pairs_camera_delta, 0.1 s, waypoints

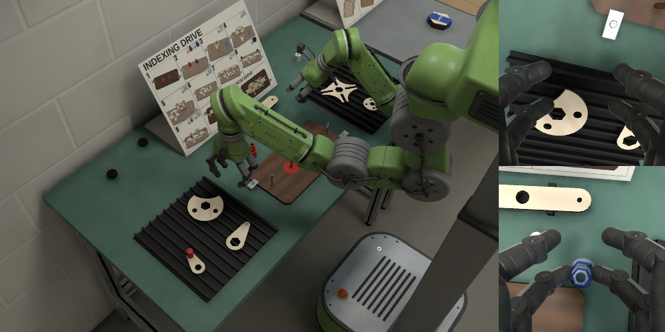R 147 -233 1487, -41 32 86, 58 -64 51, 34, tips 18 -25 146, 18 25 147, -18 14 144, -18 -16 145. L -44 20 1310, 0 63 77, 87 38 -31, 53, tips 18 34 147, 18 -34 147, -18 -34 147, -18 34 147. Base. Camera 1114, 0 -63 -78

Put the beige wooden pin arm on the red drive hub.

R: position x=+0 y=-1 z=+1 rotation rx=+0.0 ry=+0.3 rz=+0.5 grip=-1 thumb thumb_x=+0 thumb_y=-1 thumb_z=+0 index index_x=+0 index_y=+1 index_z=-1 middle middle_x=+0 middle_y=-12 middle_z=-5 ring ring_x=+0 ring_y=+13 ring_z=-6 | L: position x=+0 y=-1 z=+1 grip=+1 thumb thumb_x=+0 thumb_y=+0 thumb_z=+0 index index_x=+0 index_y=-1 index_z=+0 middle middle_x=+0 middle_y=-1 middle_z=+0 ring ring_x=+0 ring_y=+1 ring_z=+0 | base forward=-7 left=+6 turn_left=+0.0
